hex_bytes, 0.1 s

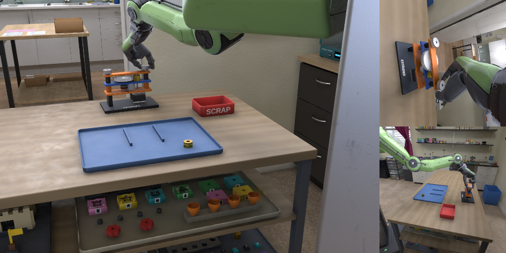R -140 256 1214, 39 83 40, -82 11 56, 20, tips 16 23 124, 15 72 126, 6 44 71, -10 40 65. Base. Camera 1245, 0 36 93, 100 1 0

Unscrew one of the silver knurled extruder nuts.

7F78068058BC98C9C4C7A800800800800800800800800800800800800800800800
